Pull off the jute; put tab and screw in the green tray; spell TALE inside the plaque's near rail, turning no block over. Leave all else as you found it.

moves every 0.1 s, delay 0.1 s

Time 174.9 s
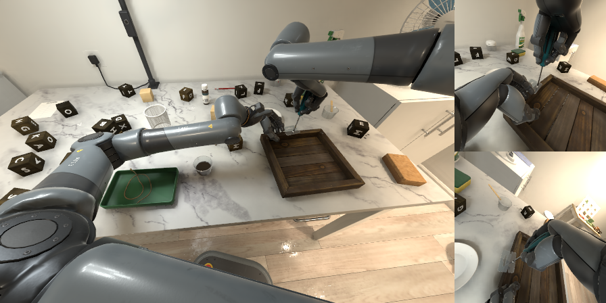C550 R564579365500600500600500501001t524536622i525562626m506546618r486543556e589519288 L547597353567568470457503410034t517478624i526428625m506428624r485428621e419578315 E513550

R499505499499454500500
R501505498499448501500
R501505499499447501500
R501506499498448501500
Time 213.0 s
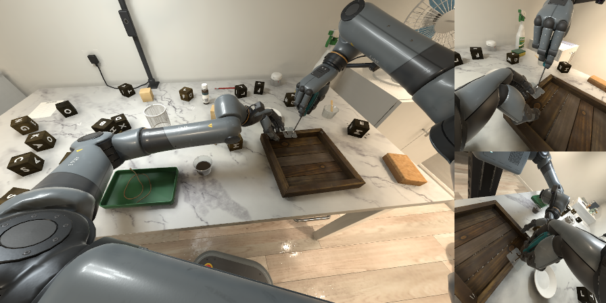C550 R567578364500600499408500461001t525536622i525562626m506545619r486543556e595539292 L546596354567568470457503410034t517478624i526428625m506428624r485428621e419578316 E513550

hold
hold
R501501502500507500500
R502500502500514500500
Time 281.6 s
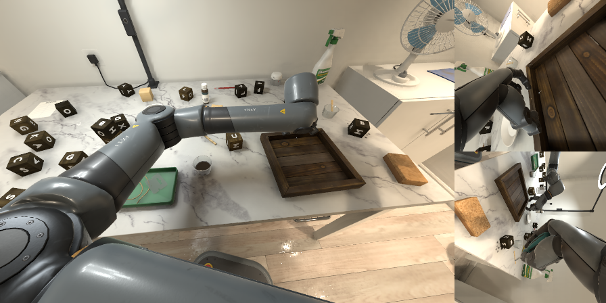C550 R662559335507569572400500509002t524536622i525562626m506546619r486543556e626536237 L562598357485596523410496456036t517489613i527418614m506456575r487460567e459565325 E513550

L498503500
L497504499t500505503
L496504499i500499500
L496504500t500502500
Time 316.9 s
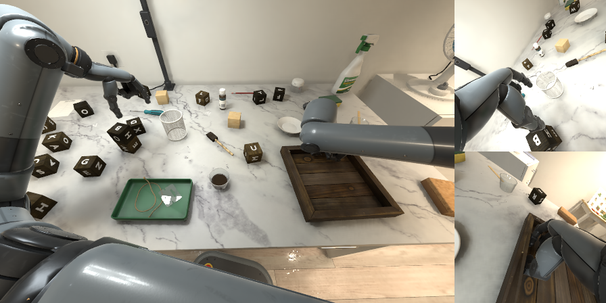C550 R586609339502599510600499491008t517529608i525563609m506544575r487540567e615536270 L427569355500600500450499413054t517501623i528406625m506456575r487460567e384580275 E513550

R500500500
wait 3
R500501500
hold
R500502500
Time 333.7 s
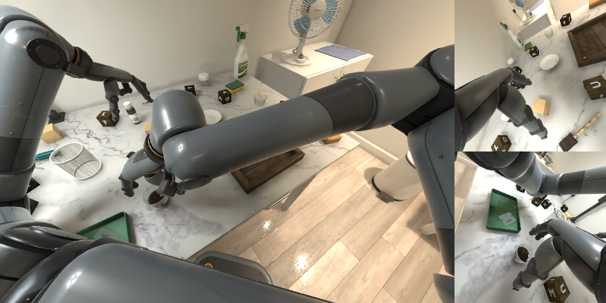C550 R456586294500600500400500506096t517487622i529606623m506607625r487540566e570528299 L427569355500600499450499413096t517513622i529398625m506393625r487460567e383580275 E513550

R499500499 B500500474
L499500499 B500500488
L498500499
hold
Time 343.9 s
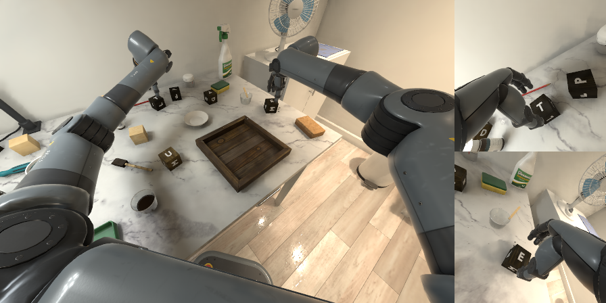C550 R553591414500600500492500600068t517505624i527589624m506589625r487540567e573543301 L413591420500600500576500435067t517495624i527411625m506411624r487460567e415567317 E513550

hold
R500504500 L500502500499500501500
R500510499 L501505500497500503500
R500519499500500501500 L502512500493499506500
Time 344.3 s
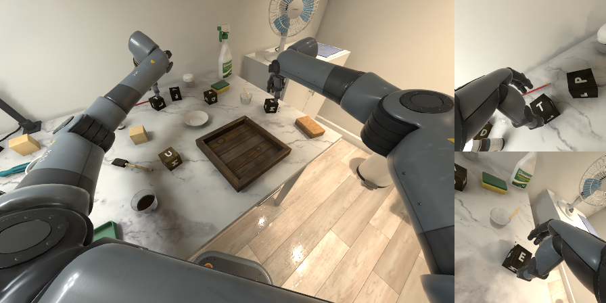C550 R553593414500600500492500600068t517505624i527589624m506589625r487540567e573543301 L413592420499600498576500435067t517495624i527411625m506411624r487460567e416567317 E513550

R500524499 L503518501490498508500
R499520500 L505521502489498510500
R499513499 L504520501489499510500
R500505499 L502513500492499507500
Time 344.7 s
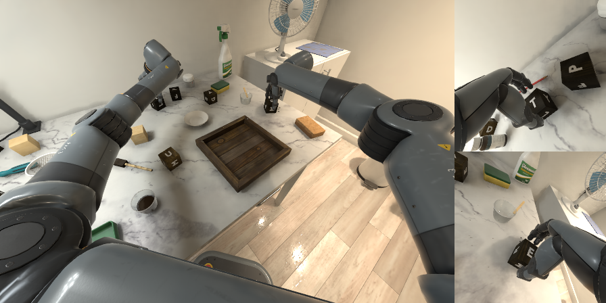C550 R552602413499600500492500600068t517505624i527589624m506589625r487540567e575548300 L414601420485597481577500437068t517495624i527411625m506411624r487460567e429565323 E513550

R500502499 L501507500496499504500
L501502500498500502500
hold
L500500500
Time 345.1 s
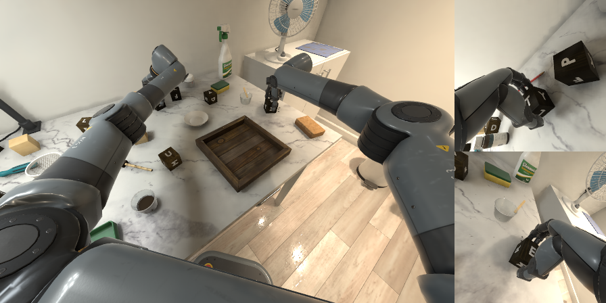C550 R552602413500600500492500600068t517505624i527589624m506589625r487540567e575548301 L414603420481595477578500437068t517495624i527411625m506411624r487460567e434564324 E513550

Rt500502500i500495501m500497500 Lt500499500i500502500m500503500
Rt500508500i499490501m500492500 Lt500493500i499507500m500508500
Rt500511500i499489500m500489500 Lt500490500i499511500m500511500
Rt500509500i500496500m500495500 Lt500490500i500505500m500505500
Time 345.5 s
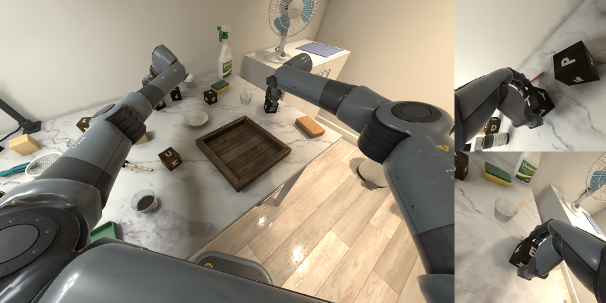C550 R552602413500600500492500600053t517511624i527580625m506581625r487540567e575548301 L414603420481596477578500437055t517489624i527418625m506419624r487460567e434564324 E513550

Rt500503500i500497500m500496500 Lt500498500i500505500m500504500
Rt500504499i500496499m500497499 Lt500502500i500501500m500501500
Rt501519497i499488498m500490498r500500497 Lt501488498i499507499m500507498r500500499
Rt502533492i499483497m500484496 Lt502472494i499514497m500513496r500500497
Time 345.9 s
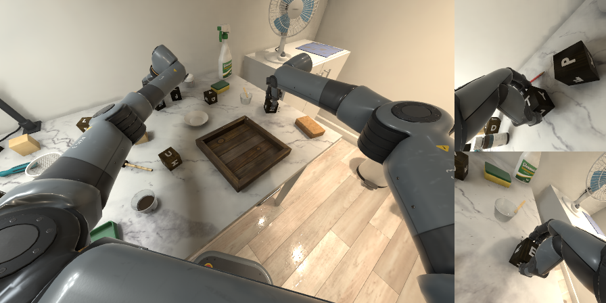C550 R552602413500600500492500600048t517514624i526577624m506578624r487540567e575548301 L414603420481596477578500437050t517488624i526421625m506422624r487460567e434564324 E513550

Rt503530493m500486496r500500497 Lt503465490i499518496m500517495
Rt503527495m500486497r500500497 Lt502472494i499514498m500514497r500500497
Rt503520497i499488499m500489498r500500497 Lt502476495r500500497
Rt502515498i499491499m500492499r500500497 Lt501482497i499511499m500511498r500500497
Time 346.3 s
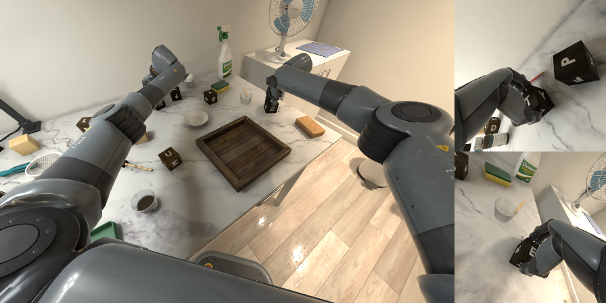C550 R552602413500600500492500600045t516515624i526576625m506577625r487540562e575548301 L414603420481596477578500437045t517485624i526423625m506423624r487460562e434564324 E513550

Rt502511499i499493499m500495499r500500497 Lt501487498i499508499m500508499r500500497
R500498500t501507499i500495499m500497499 L500499500t500492499i500505499m500505499r500500497
R500493500t501505499i500497499m500498499r500501498 L500493500t500494499i500504499m500504499
R500484500t500505500i500497500r500502499e499489500 L500485499t500495500i500503500r500499498
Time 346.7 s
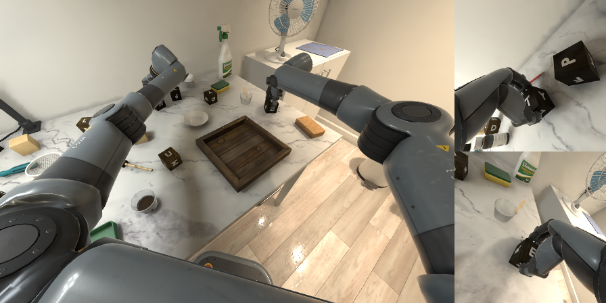C550 R552601413500600500492500600047t517513624i526576625m506577624r487541559e575548301 L414602420481596477578500437047t517486623i526423624m506423624r487460559e434563324 E513550

R500468499m500498500r500501501 L500469499t501495500m500503500r500498500
R499455496500499500500t501511499i500495499m500496499 L501455497t501492500i500504500m500504500
R498458485500497500500t501513498i500494499m500495499r500500499 L505451490t501489499i500505499m500505499r500499500
R496469473500494500500r500501498 L511456482500502500500r500500499
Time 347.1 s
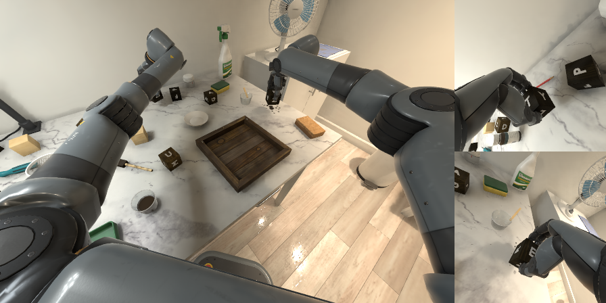C550 R552588412500600500491500600047t517514624i526577625m506577624r487542559e575542300 L415588419481596477578500437047t517487624i526423625m506424625r487458559e434559325 E513550

R493484459499490500500t501510499e544480476 L518465472500503500500t500491499i500504499r500500498
R491495449499488500500t501509499r500501499e547485471 L522473463500503500500t500492499m500504499
R491501448499488500500m500496499e541490471 L522478461500503500500e468503486
R491502452499488501500r500500499e532492474 L522481463500504500500t501491499e462476484
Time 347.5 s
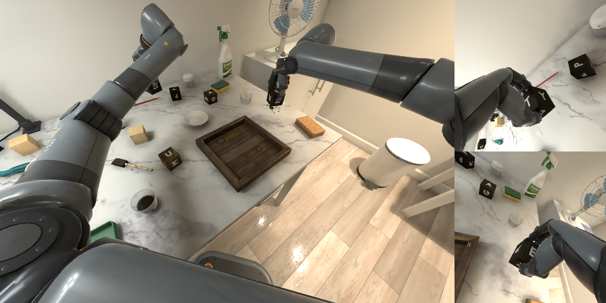C550 R549581394500600501476499597047t517514623i526577625m506577624r486543557e593533290 L423574406480596479575501434047t517487624i526424624m506424625r487458557e422560321 E513550

R491502454499488501500i500495499 L521485464499503499500t501490499i500504500
R490502448499487500500 L523488459498503499500e468453478
R488502442499486500500 L528491453498504499500e473450476
R489502438498485501500t501510499 L528497448498504499500r500499500e479461477
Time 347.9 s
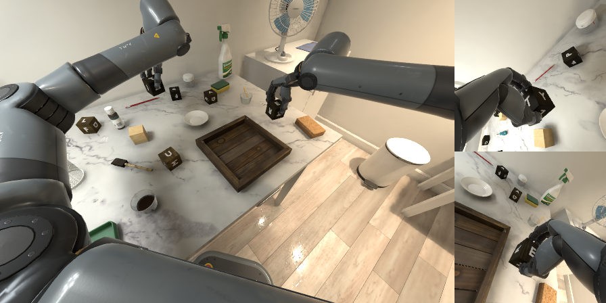C550 R544582369501600501456499590047t517514623i526577624m506577624r486543556e610530274 L434566387478596481570502429047t517487623i526423625m506424625r486458557e404541310 E513550

R489502439498485501500t501511499i500494500 L530504449498504499500t500491499e485474481
R490503450499488500500m500495499 L530511450499504499500t500492499e489480484
R492505464499491500500 L530516450499505499500e492486487
R495506479t500510499m500496499 L530518450499505499500i500504500e495490491
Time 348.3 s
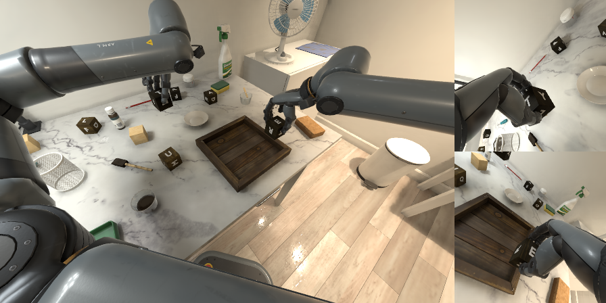C550 R540583348501600501441500581047t517514623i526577625m506577624r486543556e617529263 L447570365477596482565502424047t517487623i526423625m506424625r486457557e398532303 E513550

R498506492499498501500t500509499i500495499 L529518453498504499500t501492500r500501501e499491496
R500505499t500508499 L521514466498503499500e502493499
R500503500499499500500m500497500 L513509479t501493500i500503499e502496500
Rt501508500r500500501 L506505490m500503499
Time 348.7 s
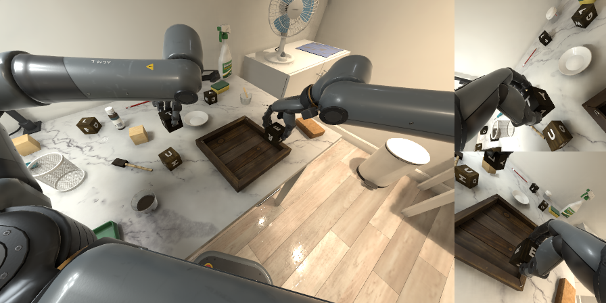C550 R539585345500600500439500579047t516513623i526576625m506577624r486543556e617529262 L456576349476596483561501421047t517487624i526424625m506424625r487458557e398530302 E513550

Rt501510499m500496499 Lr500500501
R500500500 Lt500490499i500504500m500504499
Rt501509499r500500499 Lt500488499i500505500m500506499r500500499
Lt500487499
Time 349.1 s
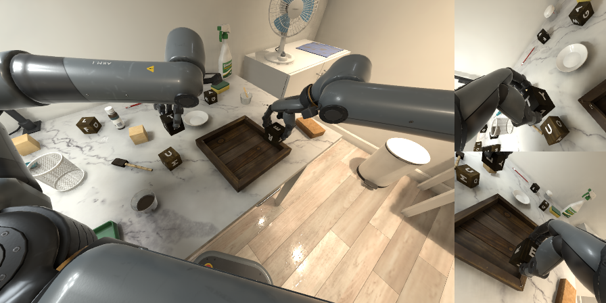C550 R539585345500600500439500579047t517514623i526576625m506577624r486543557e617529262 L456577349477596482561500421047t517487624i526423625m506424624r487458558e398529302 E513550

Lt501489499
R500501500 Lt501492499i500504499m500505499
R500505500t501510499 Lt501494499m500504499
R500511500 Lt500494499i500503499m500503499r500500501
R500520499 Lt500493500i500503500m500504499r500500502
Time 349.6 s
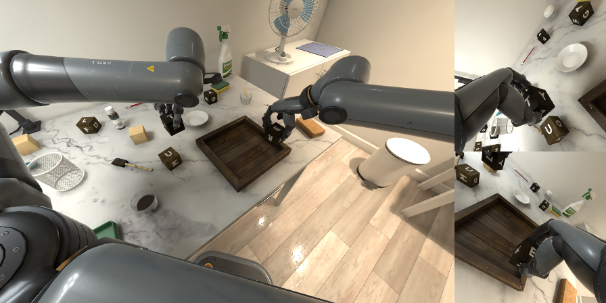C550 R539586346500600500439500579047t517514623i526576625m506577624r486543556e617530262 L456577349477596482561500421047t517487624i526423625m506424625r487458557e398529302 E513550

R501525499 Lt501489499i500504500m500505499r500500501
R502524500 Lt501488499i500505500
R503519499501501500500 Lr500500499
R504512499 Lt501490499
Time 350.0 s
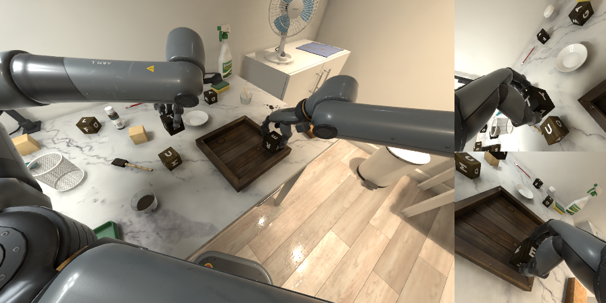C550 R540597345500600499439500579047t517514623i526576625m506577624r486543556e618534263 L456577349477596482561500421047t517486624i526423625m506424624r487458558e398529302 E513550

R504507498 L500499499t500491499i500504499r500499499
R503503499 Lt500492499m500504499
R502502500t501505500i500497500m500498500 Lt500493499
R501501500t500501500i500499500m500499500 Lt501492500
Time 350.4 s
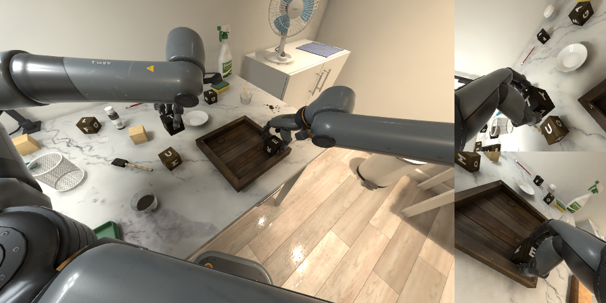C550 R541599345500600500440500580047t517514623i526576625m506577624r486543556e619535263 L456576348477596482561500421047t517487624i526423625m506424624r486457557e398529302 E513550

Rt500499500i500501500m500501500 Lt501490499m500505499
Rt500499500i500502500m500502500 Lt501489499i500504500
Rt500498500i500502500m500503500 Lt501488499i500505500
Rt500498500i500503500m500503500 Lt501490499
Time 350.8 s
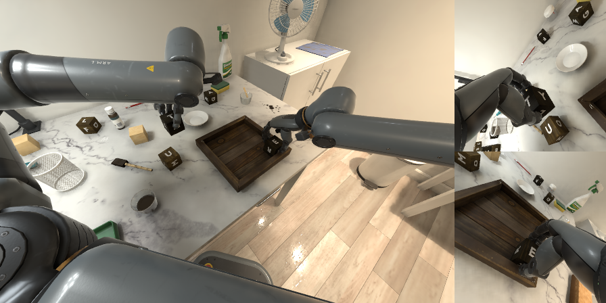C550 R541600345500600500440500580051t517512624i526578625m506579625r486543556e619536262 L456576348477596482561500421047t517486624i526423625m506424624r486457557e398529302 E513550

Rt500493500i501508500m500508500r500499503
Rt500495500r500498506 Lt500492499i500504499
Rt500497500r500497507 Lm500504499
Ri500502500r500499506 Lt500493499
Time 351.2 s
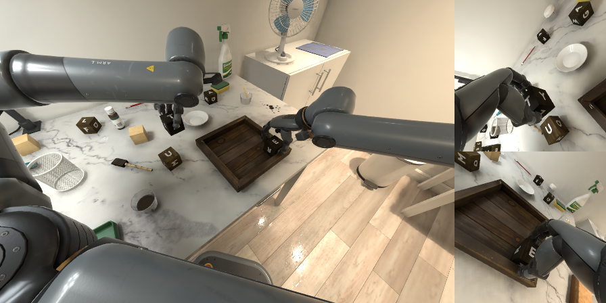C550 R541600345500600500440500580063t517506624i527585625m506586625r487541559e619535262 L457576348477596482561500421047t517487624i526423625m506424624r486457557e398529302 E513550

Rr500500504 Lt501491500r500501500
Rt500501500r500501503 Lt501490500m500505499
Rr500500502 Lt501489499i500504500
hold
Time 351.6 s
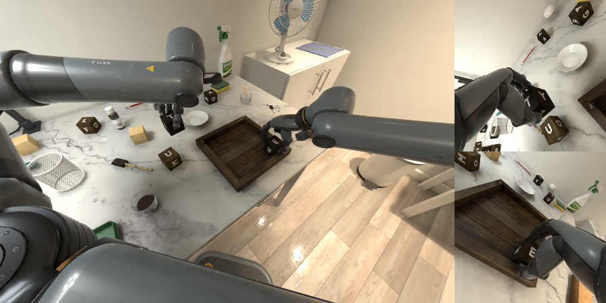C550 R541600345500600500440500580064t517506624i527587625m506587625r487540566e619535262 L457576348477596482561500421047t517487624i526423624m506424624r487458557e398529302 E513550

Lt501490499r500499499
R500496500 L502498500t500492499
R500490500 L507494499m500504499e505491502
R501479500 L517485496t500493499i500504499r500500501e513480505
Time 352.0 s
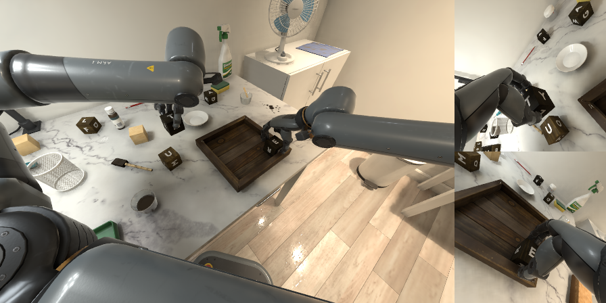C550 R541599345500600500440500580064t517507624i527587625m506587625r487540567e619535262 L457576348477596482561500421047t517487624i526423625m506424625r486457556e399528302 E513550

R502465500 L530473493e525469508
R509458502 L540465492r500501501e534461508
R523463507 L543463491t501490500i500504500m500505499e538460505
R538473512 L544468489t501488499e539461502
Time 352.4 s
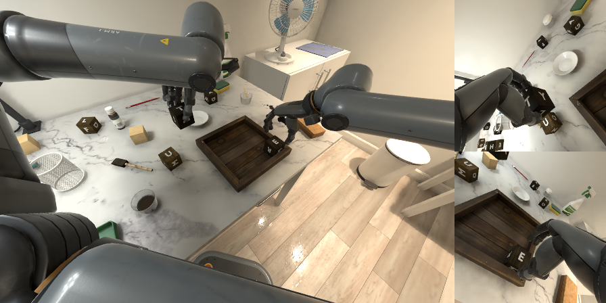C550 R544584346500600501440500580064t517507624i527587625m506587625r487540567e619529258 L471564346477596482561500421047t517487623i526424624m506424624r486457557e413513305 E513550

R551483516 L542479487i500505500r500500499e539464498
R559488519 L540493485t501490499e539467494
R562490519499500500500 L537509481500501500500t501491499i500504499e538471491
R563490519 L535522478t501493500m500504499e540473489
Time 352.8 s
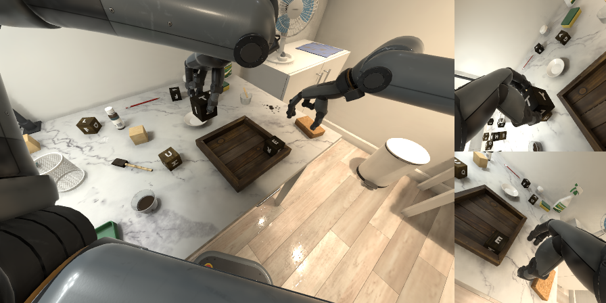C550 R567577353500600500440500580064t517507624i527587625m506587625r487540567e621529253 L489558339476595482561500421047t517486624i526423625m506424625r486458557e430498303 E513550

R561490519 L533533477r500500501e541481493
R553491517 L531539476e539494502
R536494512 L530541476t500489499i500504500m500505499
R519497506 L526538479t500487499i500505500m500506499
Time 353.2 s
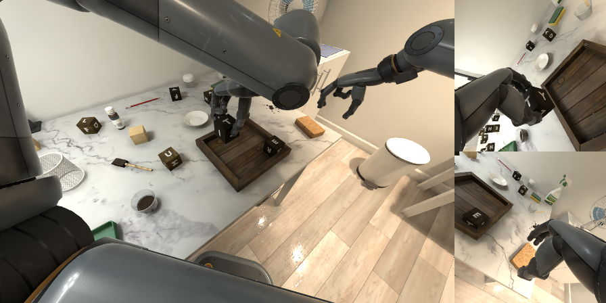C550 R592573361499600500440500580064t517507624i527587625m506587625r487540567e620530256 L503573329476595482561501421047t517487624i526424624m506424624r487458557e448494303 E513550

R507498502 L519529484r500500499
L511519489t501490499
L504511495t501492499i500504499m500505499
R499500500 L501506499t500494499i500503499m500504499
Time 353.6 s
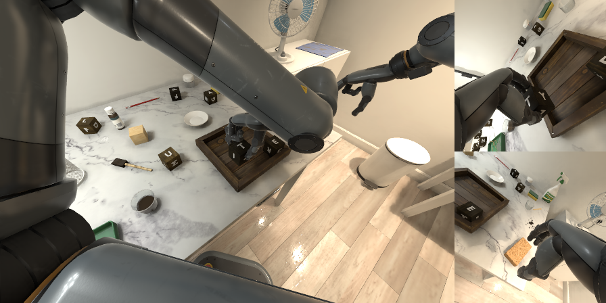C550 R595572362500600500440500580064t517507624i527587625m506587625r487540567e620531256 L510584323476595482561501421046t517486624i526423625m506424625r486458557e455497306 E513550

L500503501t500495499m500503499r500500502
Lt500493499i500503500
Lt501489499i500504500m500505499
Lt501487499i500505500m500506499r500500499
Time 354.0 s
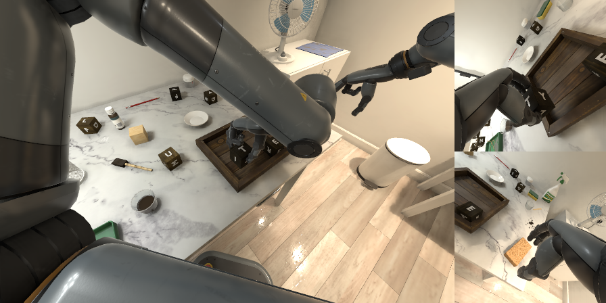C550 R595572362500600500440500580064t517507624i527587625m506587625r487540567e621531256 L510586323476595482561500421047t517487623i526423625m506424624r487458558e456498306 E513550

hold
Lt500489499
L500502499t500491499i500505499m500505498
L500505499t500493500i500504500m500505499
L499512499t500494500m500504499
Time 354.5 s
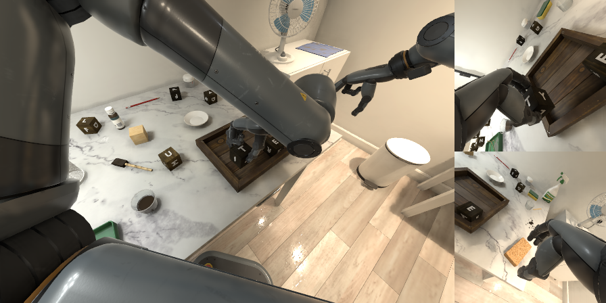C550 R595572362500600500440500580064t517507624i527587625m506587625r487540567e621531256 L510586323476595482561500421047t517487624i526424625m506424624r487458557e456498307 E513550

L499521498500499500500t501493499r500500501
L500526497t501492499i500503499
L500525497
L500520496t500493499e509505502
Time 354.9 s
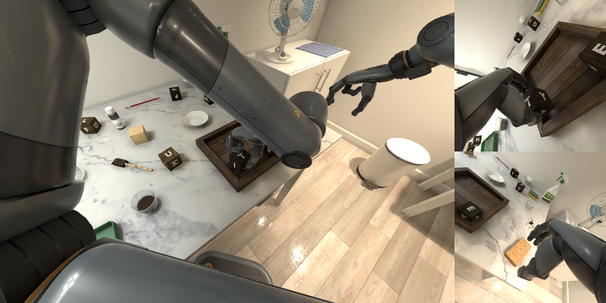C550 R595572362500600500440500580064t517507624i527587625m506587625r487540567e621531256 L510595322476595482562500421047t517487623i526424625m506424624r487458558e460502309 E513550

L500513495t500491500i500504500
L500506495t500489500m500505499
L499503497t501488499i500505499r500500499
L499502499t500494499i500503499m500503499
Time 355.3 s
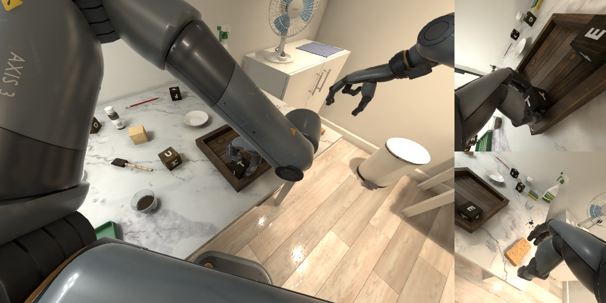C550 R595572362500600500440500580064t517507624i527587625m506587625r487540567e621531256 L510600320476595482561500421047t517487624i526423625m506424624r487458558e462503309 E513550

Lt500500499i500501500m500501500r500500501
Lt500501500i500499500m500499500r500500501
Lt500502500i500498500m500498500
Lt500502500i500497500m500497500
Lt500503500i500497500m500497500
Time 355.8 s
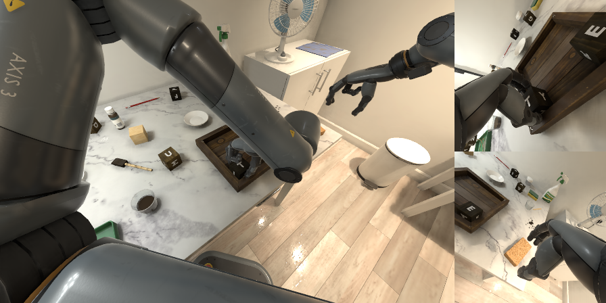C550 R595572362500600500440500580064t517507624i527587625m506587625r487540567e621531256 L510601320476595482561500421052t517489623i526421625m506422624r487458558e462503310 E513550

Lt500506500i501492500m500492500r500501503
Lt500504500r500501505
Lm500495500r500501506
Lr500501505
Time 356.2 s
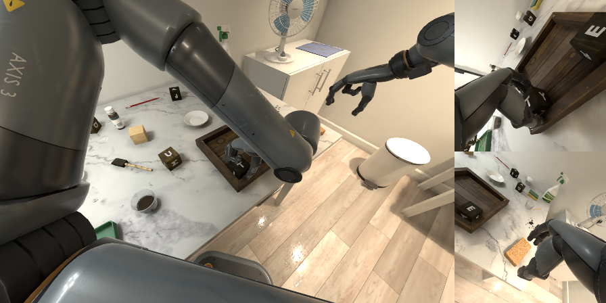C550 R595572362500600500440500580064t517507624i527587625m506587625r487540567e621531256 L510601320476595482562500421064t516494623i527414625m506414624r487459563e462503310 E513550

Lm500499500
hold
Lt500499500r500500501
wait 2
L500494499t500502500i500498500m500498500
L500486499
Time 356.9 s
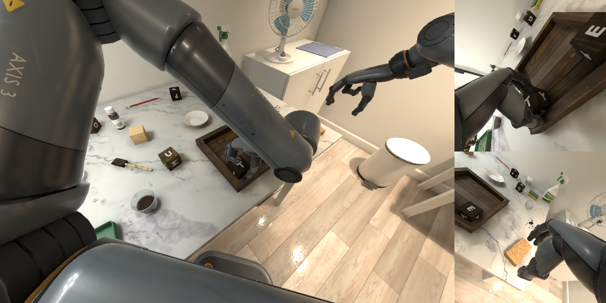C550 R595572362500600500440500580064t517507624i527587625m506587625r487540567e621531256 L510601320476595482562500421064t516494623i527413625m506413624r487460567e462502309 E513550

L500472500i500498500
L499460502
L494461511501500499500
L488470521502500498500
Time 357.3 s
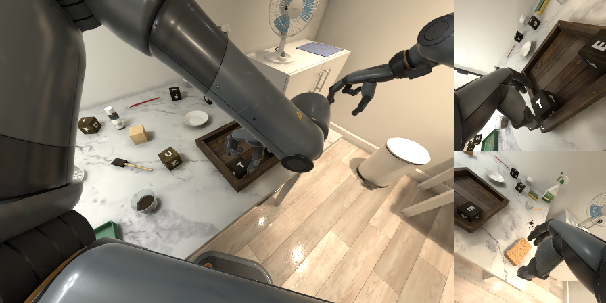C550 R595572362500600500440500580064t517507624i527587625m506587625r487540567e621531256 L510587321477596482561500421068t516495623i527411625m506411624r487460567e455497306 E513550

L481483536502501497500
L476493548503501497500
L473499553503501496500e471506503
L473500554504501496500
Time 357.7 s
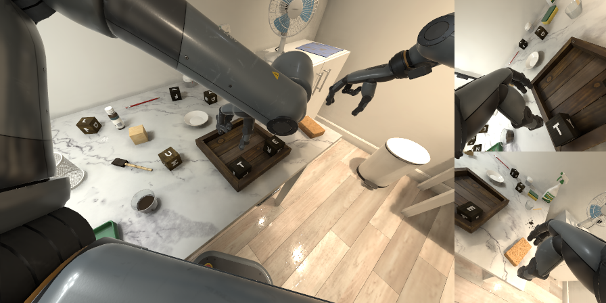C550 R595572362500600500440500580064t517507624i527587625m506587625r487540567e621531256 L501581338481597486561500420068t516495623i527411625m506411624r487460567e442498306 E513550

L474500555504501496500
L476501557504501496500
L479501558504501496500
L482501559504501496500e495512508
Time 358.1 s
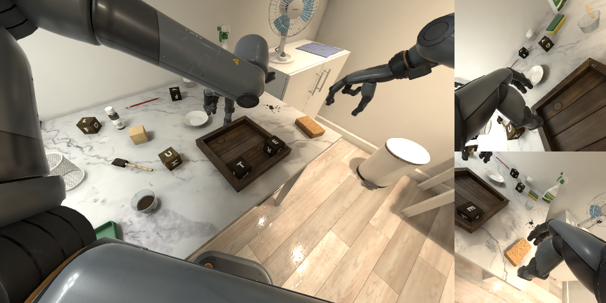C550 R595572362500600500440500580064t517507624i527587625m506587625r487540567e621531256 L491581362487599490560500420068t516495623i527411625m506411624r487460567e433504309 E513550

L486500560503501497500e502512509
L488500560503501497500e507515512
L489501561503501497500e511517514
L490500562503500497500e516520516
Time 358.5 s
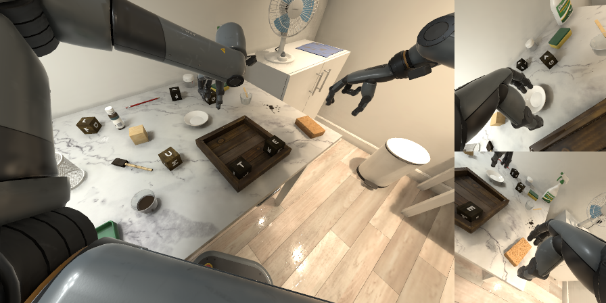C550 R595572362500600500440500580064t517507624i527587625m506587625r487540567e621531256 L485581388492599493559499419068t516495623i527411625m506411624r487460567e436510314 E513550

L491500561504500496500e519522516
L491501560504501496500e522526516
L492501555504501497500e526529517
L493501550503501498500e531532514
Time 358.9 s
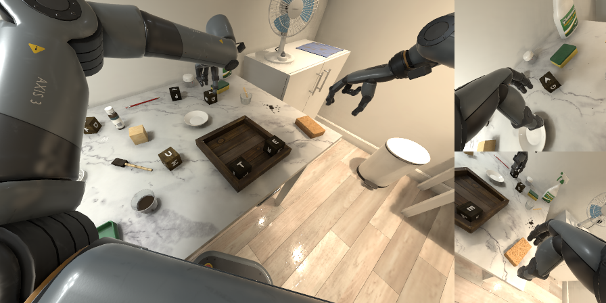C550 R595572362500600500440500580064t517507624i527587625m506587625r487540567e621531256 L481581415497600497558499419068t516495623i527411625m506411624r487460567e446521321 E513550

L494503542503501498500
L497508532
L498513523502500499500
L500519513
